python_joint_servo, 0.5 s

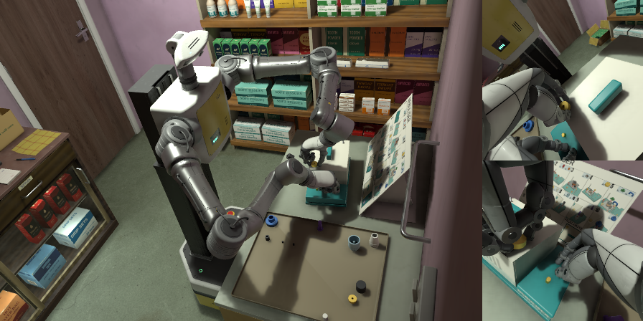R joints 56 52 -80 127 22 -55 88, 550 -33 62, -2 30 -95, 93 36 10, 5, tips 17 40 134, 25 61 135, 7 61 135, -11 44 72. L joints 85 34 -77 100 126 -95 -105, 492 34 128, 0 -1 -100, 99 -13 0, 17, tips 16 -34 134, 26 -67 135, 6 -68 134, -11 -45 62. Torso joints 667. Base. Camera 832 -1061 1168, -39 65 -65, 91 37 -18
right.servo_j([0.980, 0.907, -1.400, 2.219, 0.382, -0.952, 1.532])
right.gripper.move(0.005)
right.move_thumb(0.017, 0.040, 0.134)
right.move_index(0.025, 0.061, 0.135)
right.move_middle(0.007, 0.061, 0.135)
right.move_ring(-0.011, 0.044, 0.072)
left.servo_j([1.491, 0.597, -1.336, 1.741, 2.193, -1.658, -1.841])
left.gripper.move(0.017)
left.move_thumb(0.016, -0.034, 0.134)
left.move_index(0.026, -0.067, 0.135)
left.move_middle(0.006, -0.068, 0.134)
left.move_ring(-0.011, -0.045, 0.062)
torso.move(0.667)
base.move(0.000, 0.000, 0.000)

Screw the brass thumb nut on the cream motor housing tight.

right.servo_j([0.971, 0.901, -1.407, 2.202, 0.393, -0.941, 1.529])
right.gripper.move(0.013)
right.move_thumb(0.016, 0.040, 0.134)
right.move_index(0.025, 0.061, 0.136)
right.move_middle(0.008, 0.076, 0.142)
left.servo_j([1.482, 0.665, -1.336, 1.772, 2.229, -1.505, -1.618])
left.gripper.move(0.021)
left.move_thumb(0.016, -0.033, 0.133)
left.move_index(0.025, -0.069, 0.135)
left.move_middle(0.006, -0.070, 0.135)
left.move_ring(-0.011, -0.045, 0.063)
torso.move(0.663)
